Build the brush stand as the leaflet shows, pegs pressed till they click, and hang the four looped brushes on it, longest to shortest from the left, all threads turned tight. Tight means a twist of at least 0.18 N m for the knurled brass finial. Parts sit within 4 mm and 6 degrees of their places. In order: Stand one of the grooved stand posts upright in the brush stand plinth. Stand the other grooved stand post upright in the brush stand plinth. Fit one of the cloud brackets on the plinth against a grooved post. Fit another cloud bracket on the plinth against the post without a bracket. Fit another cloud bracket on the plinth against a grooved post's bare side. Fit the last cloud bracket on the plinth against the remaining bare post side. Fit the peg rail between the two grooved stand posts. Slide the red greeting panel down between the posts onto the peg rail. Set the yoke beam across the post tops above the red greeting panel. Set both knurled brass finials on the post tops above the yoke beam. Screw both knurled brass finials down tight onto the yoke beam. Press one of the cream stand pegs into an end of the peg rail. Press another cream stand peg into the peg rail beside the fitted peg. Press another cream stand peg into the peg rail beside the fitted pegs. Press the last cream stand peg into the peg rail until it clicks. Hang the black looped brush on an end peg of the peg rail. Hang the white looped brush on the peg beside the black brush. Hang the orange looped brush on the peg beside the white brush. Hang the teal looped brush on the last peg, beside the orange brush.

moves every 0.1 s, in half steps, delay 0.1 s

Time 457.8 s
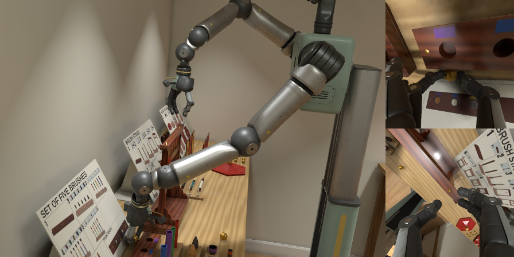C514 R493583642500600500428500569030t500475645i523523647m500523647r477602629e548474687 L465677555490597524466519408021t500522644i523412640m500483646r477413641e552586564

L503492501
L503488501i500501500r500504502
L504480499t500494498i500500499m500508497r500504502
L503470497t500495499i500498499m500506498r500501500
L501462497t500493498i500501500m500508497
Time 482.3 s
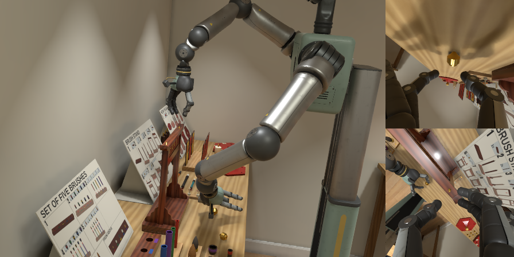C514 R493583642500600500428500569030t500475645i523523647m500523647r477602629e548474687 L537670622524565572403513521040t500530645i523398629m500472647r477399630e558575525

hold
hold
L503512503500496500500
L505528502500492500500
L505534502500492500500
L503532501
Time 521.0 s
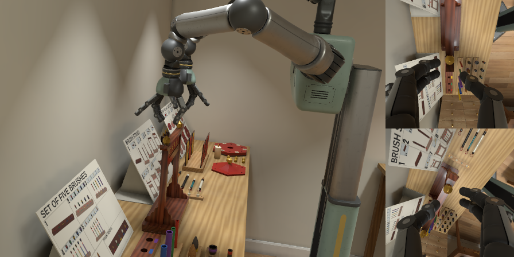C514 R494577643500600496588502547036t500472645i523526647m500526647r477601631e547477696 L485578580500600506598501482037t500528645i523474647m500474646r477397629e537488525

R504510499501412504500 L503524501493474498500
R504512500501412504500 L505512502496486500500
R503512503501412502500e500498483
R503510503499408503500e493510494
R503510503499410503500e492514495
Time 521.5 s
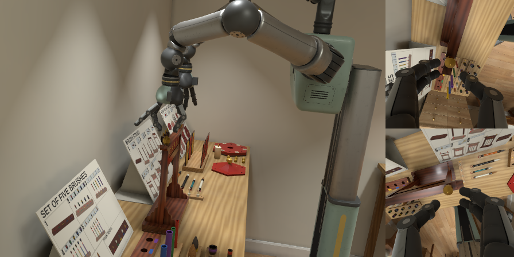C514 R494580643500600498524502597036t500472645i523526647m500526647r477601631e549473690 L486584580501600500600499502037t500528645i523474647m500474646r477397629e533490529

R501512504501412502500e493512492 L501498502
R501512504501412502500e492512490
R503510501501428502500e493512494
R504506500501446502500e495508491
R504502500500470500500
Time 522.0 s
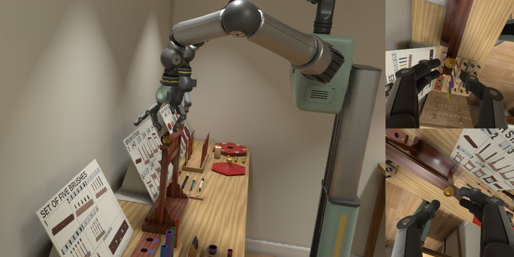C514 R494584643500600499448501586036t500472645i523526647m500526647r477601631e547476690 L485584580500600500600500501037t500528645i523474647m500474646r477397629e533490529

R503498503500490500500
hold
hold
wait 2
R505498502
L505496502
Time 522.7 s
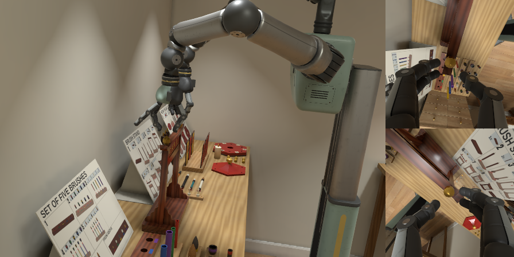C514 R494584643500600499437501578036t500472645i523526647m500526647r477601631e547475689 L485584580500600500600500501037t500528645i523474647m500474646r477397629e533490529

hold
hold
hold
R501512502 L501514504
R501528502 L501528504500498500500
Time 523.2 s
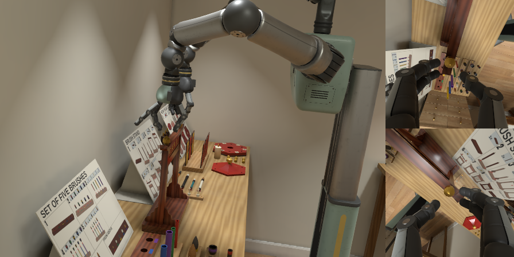C514 R494584643500600499437501578036t500472645i523526647m500526647r477601631e548475689 L486584580500600500600500501037t500528645i523474647m500474646r477397629e533490529

R501534502 L503536503
R501532502 L503534503
R503534503501500502500 L505536502
R505530502 L503530503501500502500
R505516502 L503518503
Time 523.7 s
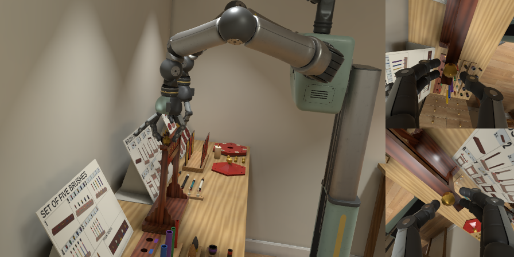C514 R494594643500600500437500578036t500472645i523526647m500526647r477601631e545481688 L485594580501600500600499502037t500528645i523474647m500474646r477397629e531495529

R503504503500500500500
hold
Rt500502500i500498500m500498500r500502498 Lt500498500i500502500m500501500
R503498501t500505500i500495500m500495500 Lt500495500i500505500m500504500
Rt500505500
Rt500505500i500495500m500495500r500502498 Lt500495500i500505500m500504500
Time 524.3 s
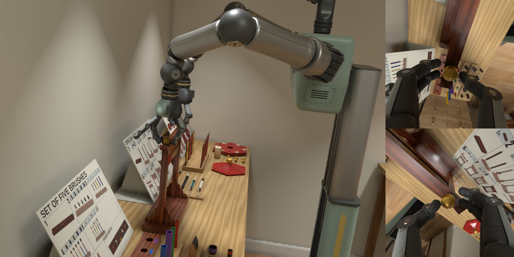C514 R494595643500600500437500578031t500475645i523524647m500524647r477601631e544482688 L485596581500600500600500502033t500526645i523477647m500475646r477397629e531497529

Rt500505500i500495500m500495500 Lt500495500i500505500m500504500
Rt500505500i500495500m500495500 Lt500495500i500505500m500504500
Rt500505500i500495500m500495500 Lt500495500i500505500m500504500
Rt500501500i500495500m500499500 Lt500495500i500505500m500504500
Ri500495500 Lt500498500i500505500m500504500
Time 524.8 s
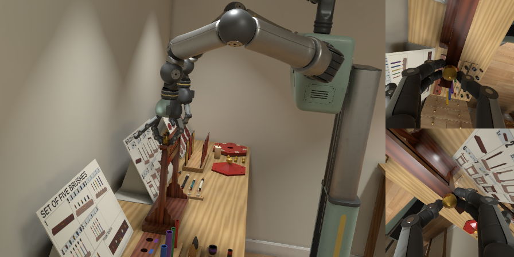C514 R494595643500600500437500578021t500480645i523517647m500519647r477600631e544482688 L485596581500600500600500502021t500520645i523484647m500481646r477397629e531497529

Ri500495500 Lt500501500i500505500m500499500
Ri500495500 Li500505500m500499500
Ri500495500 Li500505500
Ri500494500 Lt500498500i500501500m500501500
Ri500494500 Lt500494498i500502498m500503499r500502501
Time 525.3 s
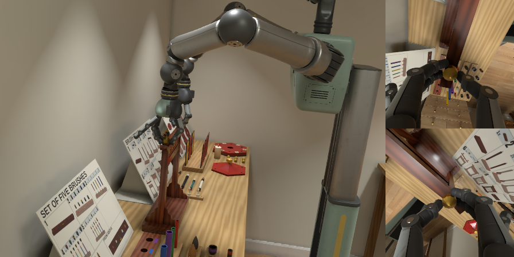C514 R494595643500600500437500578022t500479645i523510647m500519647r477600631e544482688 L485596581500600500600500502023t500521645i523489647m500480647r477397629e531497529

Rt500502499i500499499m500498499 Lt500493498i500502498m500504499r500506505
Rt500505498i500497498m500496498r500502498 Lt500495498m500503499r500506505
Rt500509497i500496497m500493498r500499501 Li500503499m500504499r500505504
Rt500510497i500494497m500493498r500495504 Lt500495499i500504499r500506505
Rt500508498i500495498r500493505 Li500505499m500505499r500507505
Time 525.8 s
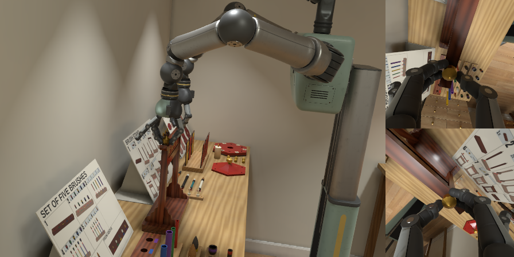C514 R494595643500600500437500578020t500480645i523508646m500518646r477599632e544482688 L485596581500600500600500502020t500518645i523489646m500481646r477404634e531497529

Rt500506498i500496498m500495498r500493505 Lt500494498r500507504
Rr500493505 Lr500507504
Rr500493504 Lr500507504
Ri500496499r500493504
Lr500506503
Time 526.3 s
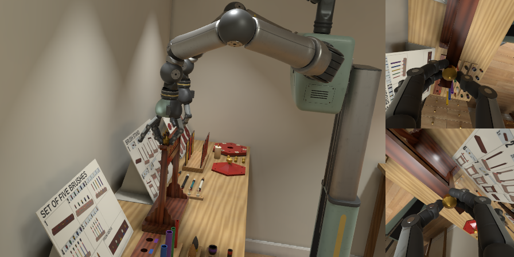C514 R494595643500600500437500578020t500481645i523508646m500518646r477588640e544482688 L485596581500600500600500502019t500518645i523489647m500482647r477414640e531497529

Rr500494503 Lr500506503
hold
Rr500495503
R504498500500524500500 L503498501500526500500
R504496499500568500500e486536520 L499498503500570500500e497484516
